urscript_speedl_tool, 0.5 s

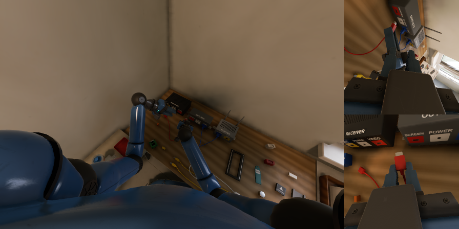R 93 701 434, 11 66 74, 91 23 -35, 19. L 0 573 430, 75 65 12, 64 -76 10, 23. Base. Camera 789, 0 81 59, 100 0 0

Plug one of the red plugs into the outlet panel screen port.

speedl(in_tool([-0.011, 0.051, 0.112, -0.62, 0.07, 0.02]), a=5) # right
rq_move(255) # right
speedl(in_tool([0.000, 0.000, 0.000, 0.00, 0.00, 0.00]), a=5) # left
rq_move(193) # left
set_base([0.000, 0.000, 0.000])
